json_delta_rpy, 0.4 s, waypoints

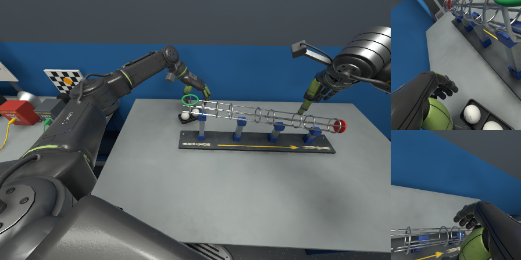R 576 -127 1086, 7 3 -100, 97 -23 6, 66, tips 15 6 124, 21 87 126, 4 87 125, -12 88 122, -27 90 109. L 608 256 943, 0 0 -100, -38 92 0, 66, tips 15 -6 124, 21 -87 126, 4 -88 126, -13 -88 122, -27 -90 109. Base. Camera 96 32 1386, 60 27 -75, 40 -91 0

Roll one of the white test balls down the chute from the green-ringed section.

{"right": {"position": {"x": -1.1, "y": 0.1, "z": -0.3}, "rotation": {"roll": 0.0, "pitch": 0.1, "yaw": 0.0}, "thumb": {"thumb_x": 0.1, "thumb_y": -0.7, "thumb_z": 0.1}, "index": {"index_x": 0.0, "index_y": -0.2, "index_z": 0.0}, "middle": {"middle_x": 0.0, "middle_y": -0.1, "middle_z": 0.0}, "ring": {"ring_x": -0.4, "ring_y": 0.1, "ring_z": -0.6}, "little": {"little_x": 0.1, "little_y": 0.4, "little_z": 0.1}}, "left": {"position": {"x": 0.9, "y": -0.4, "z": -17.4}, "rotation": {"roll": 0.0, "pitch": -0.2, "yaw": -3.0}, "thumb": {"thumb_x": 0.1, "thumb_y": -0.6, "thumb_z": -0.1}, "index": {"index_x": 0.0, "index_y": -0.2, "index_z": 0.0}, "middle": {"middle_x": 0.0, "middle_y": -0.2, "middle_z": 0.0}, "ring": {"ring_x": 0.0, "ring_y": 0.2, "ring_z": -0.1}, "little": {"little_x": 0.0, "little_y": 0.0, "little_z": 0.3}}, "base": {"forward": 0.0, "left": 0.1, "turn_left": 0.0}}
